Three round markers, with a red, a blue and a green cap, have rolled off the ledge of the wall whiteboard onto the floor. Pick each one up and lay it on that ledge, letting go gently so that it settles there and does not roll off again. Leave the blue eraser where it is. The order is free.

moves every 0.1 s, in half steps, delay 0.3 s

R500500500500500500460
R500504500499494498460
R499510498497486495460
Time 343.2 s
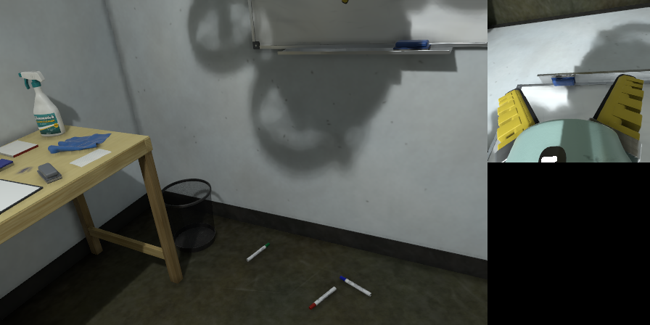C526 R581537554528592527415511551087e527500538

R495524498496472488500
R490538498494456483460
R482550500489442479461
R478558500487434475500
R473564500486430469500
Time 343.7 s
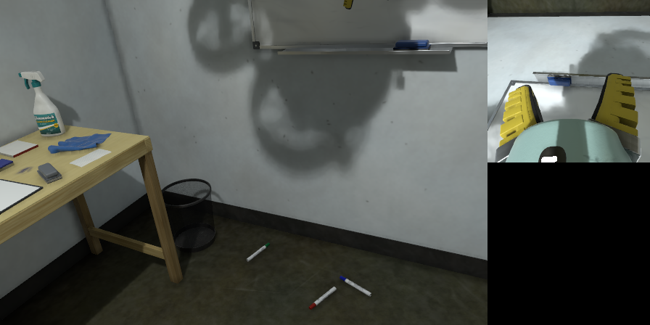C526 R581540554529591529409516538072e526501538

R473564500485430467500
R467564501483430466500
R468562503482432464500
R462564504479432464500
R460564505478432462500
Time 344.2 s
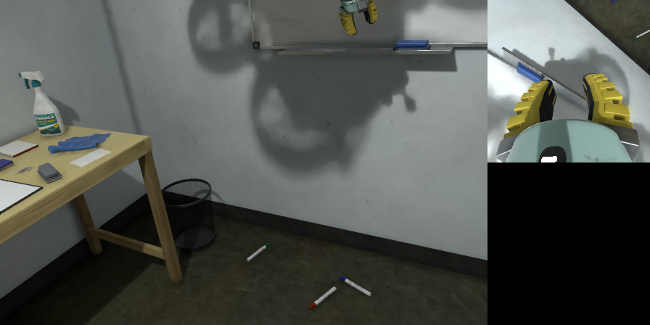C526 R575556554531588537410540481038e518511538

R458562506477434460500
R456562507475436461500
R453562509473436460500
R451562510470436459500
R447560511468438460500
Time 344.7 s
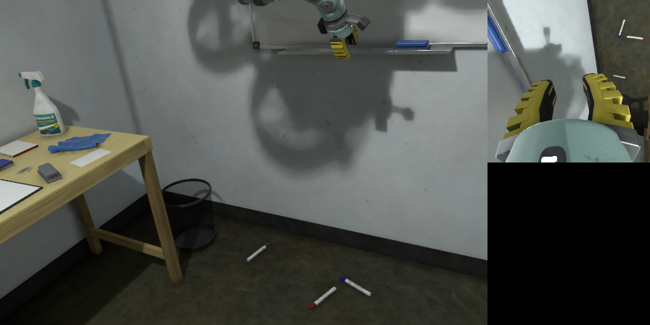C526 R565572555536583541453555431038e507521540

R446558514468440460500
R441558517466440461500
R440556519462440461500
R439552520462442466500
R443548520464448469500
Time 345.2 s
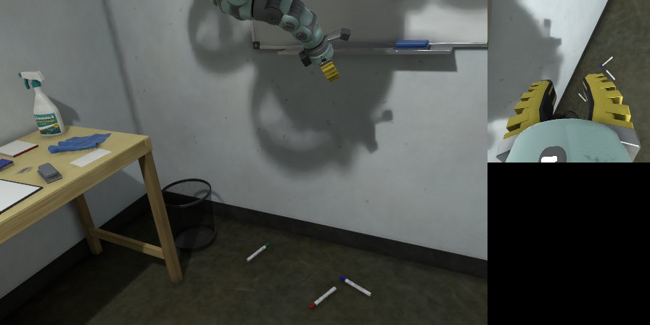C526 R552587558542580542515539409038e494529544

R454538515471458474500
R469526514480470483500
R483512506488484490500
hold
R498500501
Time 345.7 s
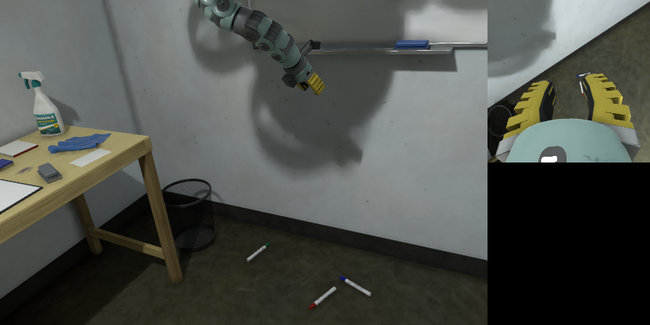C526 R539598563546580539560504420038e481534549

R502500499500500500500
hold
hold
R500504500
R500510500e501510502
R500518500e498518501
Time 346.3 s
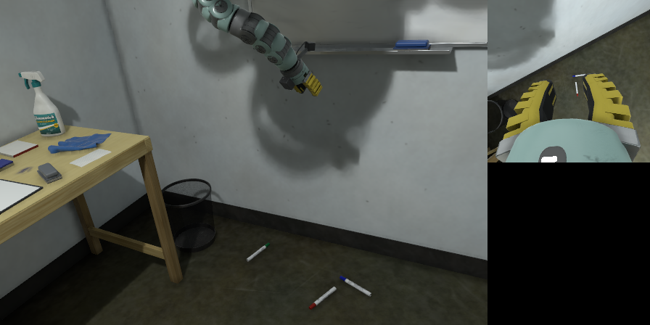C526 R537600563547580538563500423038e479534550

R500524500e497526499
R500530500e497532499
R500538500e500538500
R500544500e500542500
R500550500e503546501
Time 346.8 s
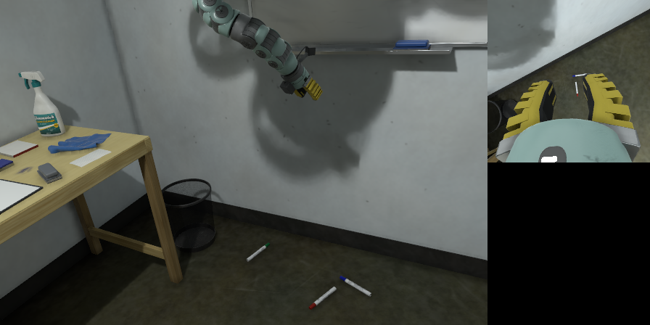C526 R537604563547580538563500423038e479538550

R500554500e505550504
R500552500e504548503
R500546500e500544500
R498544501e500544500
R498542501e498542501
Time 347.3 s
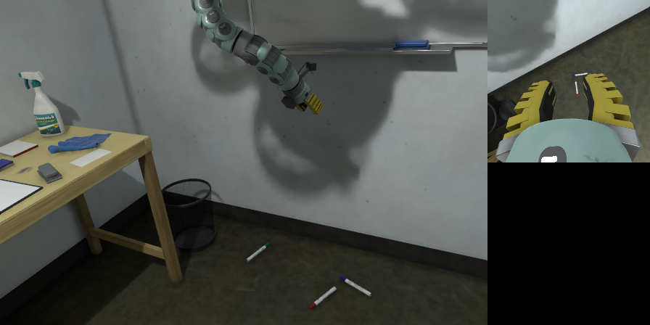C526 R537616563547580538563500423038e480549551

R500542500e500542500
R500540500e499542498
R500542500e500544500
R500542500e500542500
R500542500e500542500
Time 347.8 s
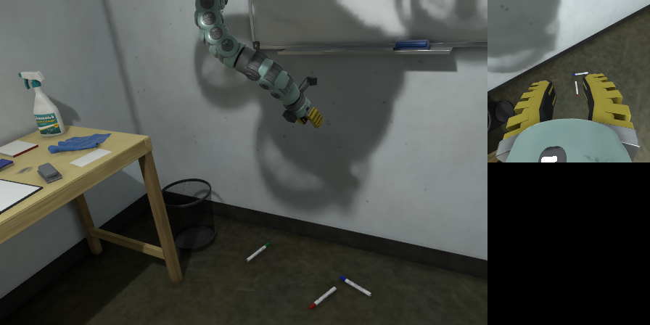C526 R537627563547580538563500423038e480560551

R500540500e499542498
R500544500e500544500
R500546500e500544500
R500544500e500544500
R500542500e498542501
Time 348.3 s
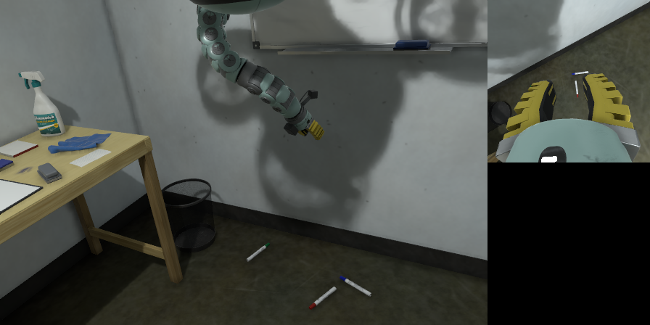C526 R537637564546580538563500423038e480570551

R500542500e500542500
R500542500e500542500
R500542500e500542500
R500542500e500542500
R500542500e500542500
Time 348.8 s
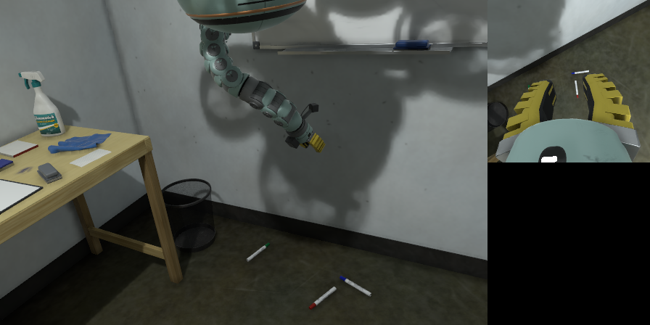C526 R537649564547580538563500423038e480582551

R500542500e500542500
R500542500e500542500
R500542500e500542500
R500542500e499542498
R500544500e500544500
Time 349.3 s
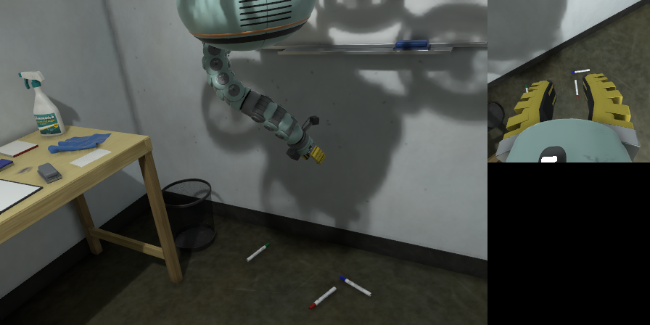C526 R537659564547580538563500423038e480592551

R500546500e500546500
R500546500e500546500
R500546500e500546500
R500544500e500544500
R500544500e500544500
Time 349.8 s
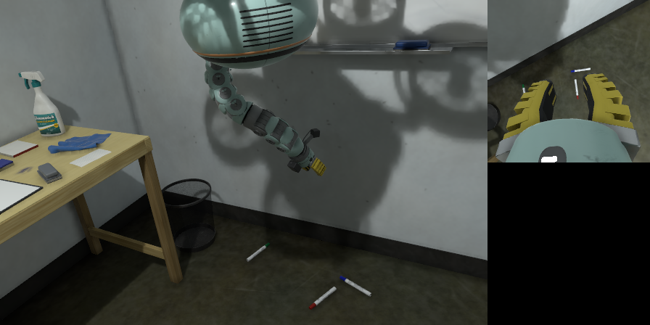C526 R537670564547580538563500423038e480603551

R500544500e500544500
R500546500e500544500
R500544500e500544500
R500542500e497542499
R500542500e497544499
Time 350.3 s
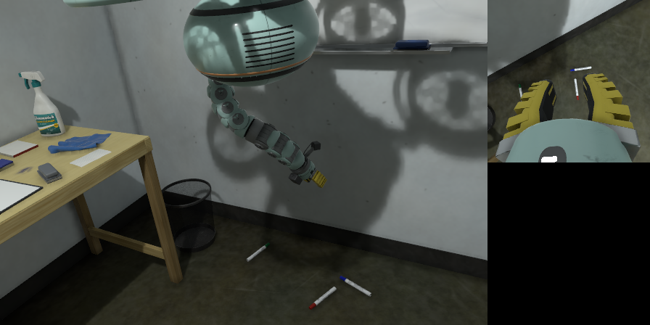C526 R537682563547580538563500423038e480615551

R500544500e497546499
R500544500e497546499
R500538500e496542497
R500532500e496534497
R500524500e497526499
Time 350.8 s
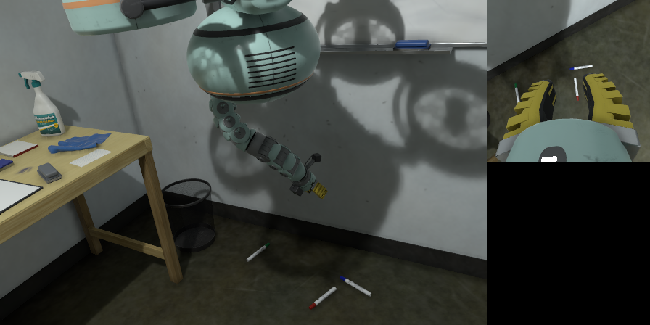C526 R537693564546580538563500423038e480626551

R500518500e500518500
R500510500
hold
R500502500
hold
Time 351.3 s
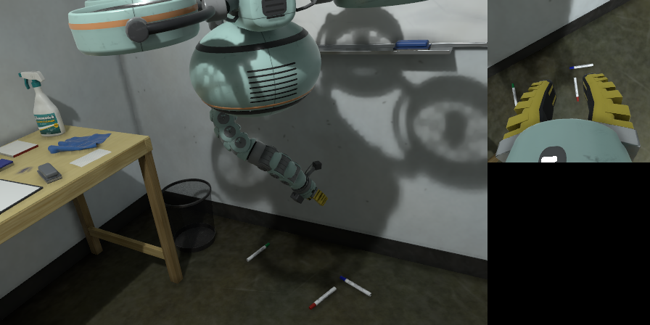C526 R537699564547580538563500423038e479634550

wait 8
R500502500
R500506500e500506500
R500512500e499512498
R500520500e499520498
R500526500e500528500
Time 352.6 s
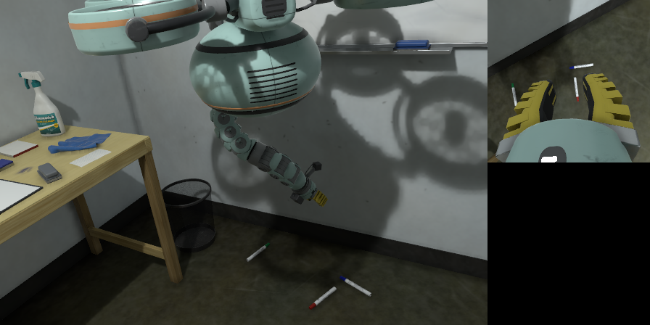C526 R537700563546580538563500423038e479634550

R500532500e500534500
R500540500e500540500
R500546500e501544502
R500552500e504548503
R500552500e504548503
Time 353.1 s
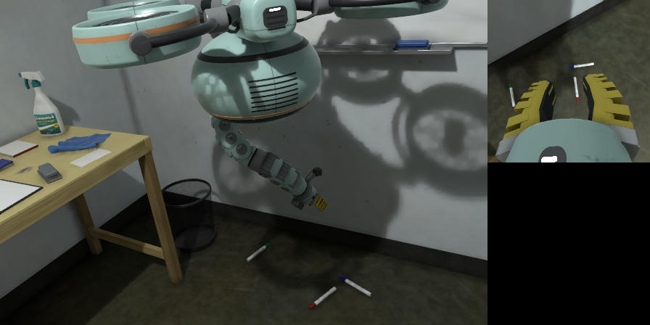C526 R537706564547580538563500423038e479640550

R500548500e501546502
R500546500e500546500
R500548500e500546500
R500548500e500546500
R500546500e500546500
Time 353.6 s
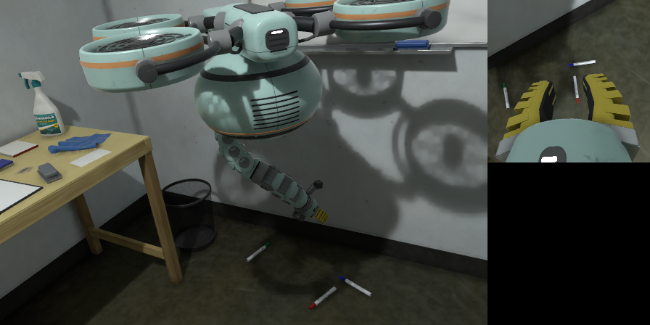C526 R537719563547580538563500423038e480652551

R498546501e498546501
R498544501e497544499
R500544500e499544498
R500546500e500546500
R502546499e500546500
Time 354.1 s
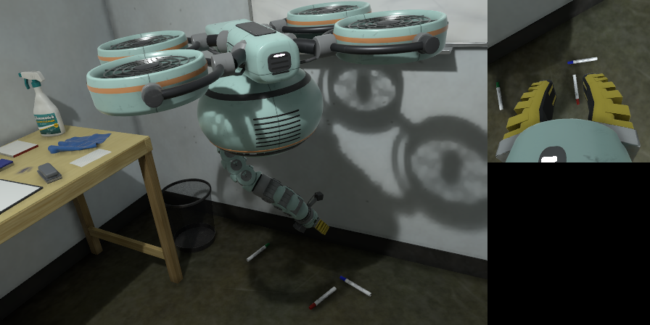C526 R537731564547580538563500423038e480663551

R500546500e500546500
R500544500e500544500
R500544500e500544500
R500542500e499544498
R500546500e500546500
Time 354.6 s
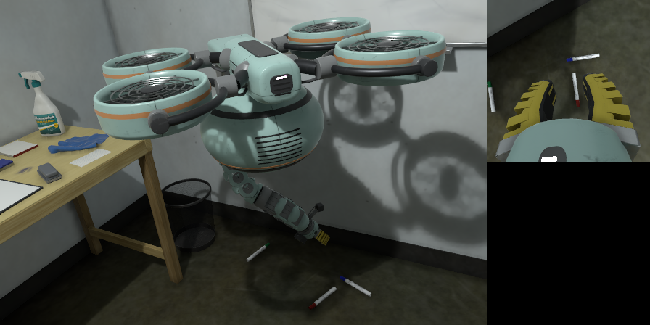C526 R537742564547580538563500423038e480675551

R500546500e500546500
R500548500e501546502
R500546500e500544500
R500544500e500544500
R500542500e497542499
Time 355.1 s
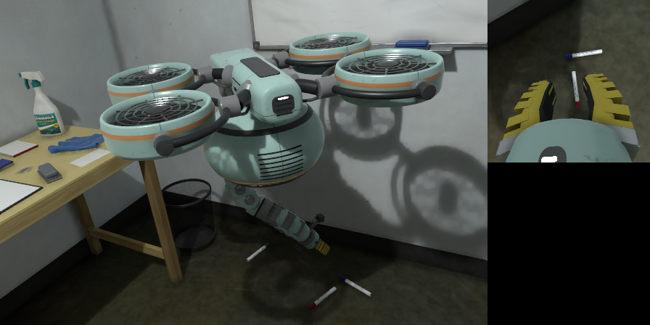C526 R537753564547580538563500423038e480686551

R499544498e498544501
R499544498e500544500
R500542500e499542498
R500544500e499544498
R500548500e501548502
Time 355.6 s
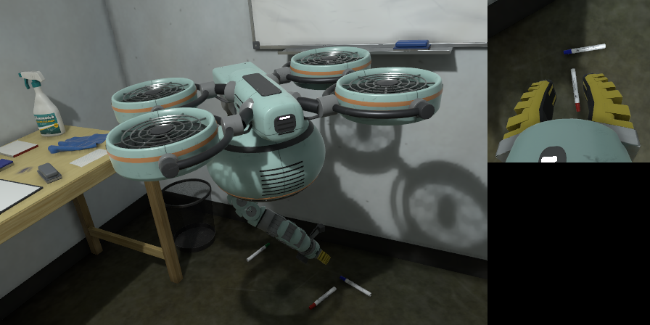C526 R537765563547580538563500423038e480698551

R500548500e501548502
R500544500e500544500
R498542501e499542498
R500542500e499542498
R500546500e500546500
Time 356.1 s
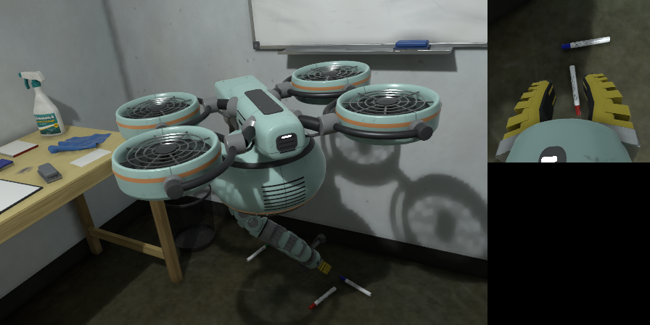C526 R537776563547580538563500423038e480709551

R500546500e500546500
R500544500e500544500
R500542500e500542500
R500542500e500542500
R500540500e498542501
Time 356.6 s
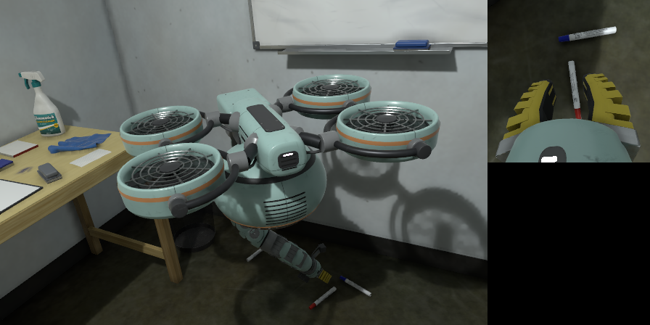C526 R537787563547580538563500423038e480720551

R500536500e496540497
R500530500e495534496
R500522500e496526497
R501514502e500516500
hold
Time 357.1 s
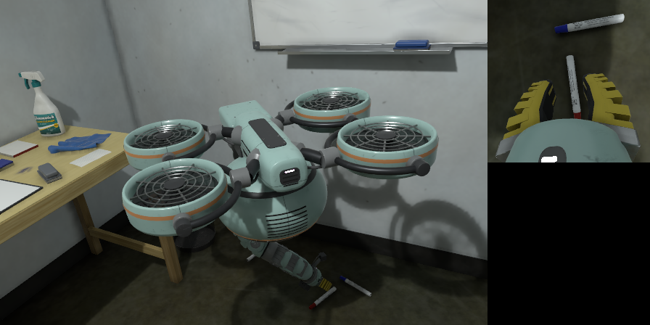C526 R537797563546580538563500423038e480731551

hold
hold
hold
R499504498
R499516498e500516500
R500530500e500532500
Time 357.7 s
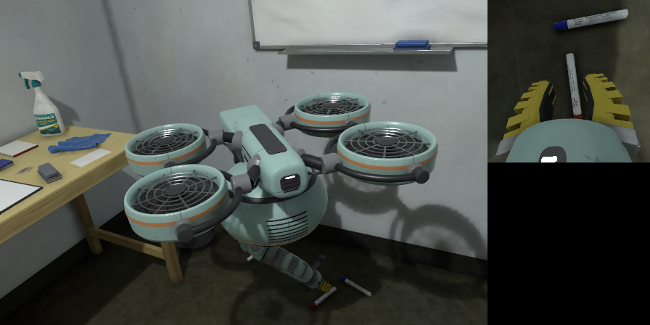C526 R537799564546580538563500423038e479734550

R501540502e499542498
R500536500e500538500
R500524500e500524500
hold
R500502500
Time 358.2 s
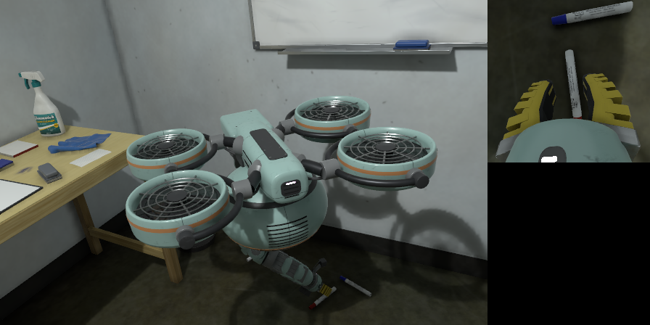C526 R537805564547580538563500423038e479739550

hold
hold
hold
R502504499
R502508499
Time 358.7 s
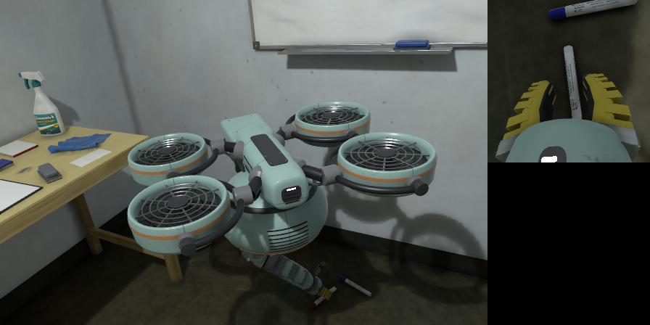C526 R537808563547580538563500423038e479742550

R504510498
R504510500
R503510501
R500512500
R499512498498500501500
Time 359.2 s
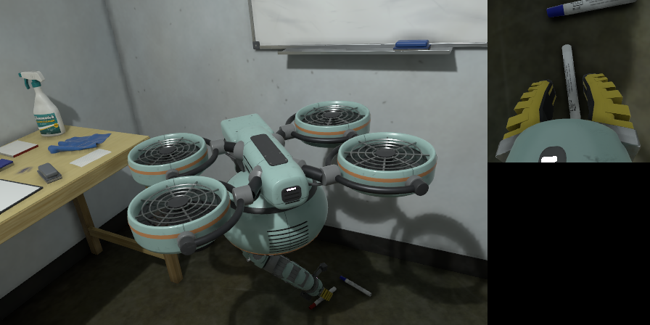C526 R538809563547580538563500423038e480743550

R499510498
R500510500
R502510499
R502510499
R502510499
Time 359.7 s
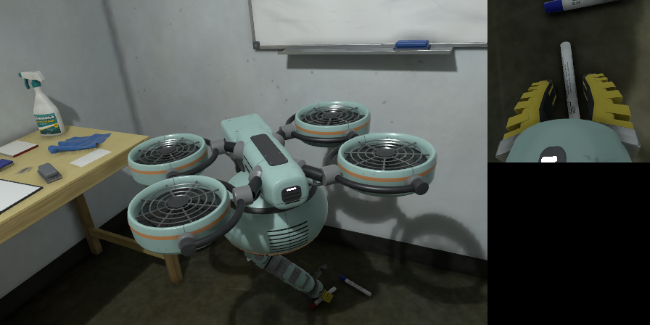C526 R538812563546580538563500423038e482744551

R500510500
R500508500
R497508499
R497508499
R499500498
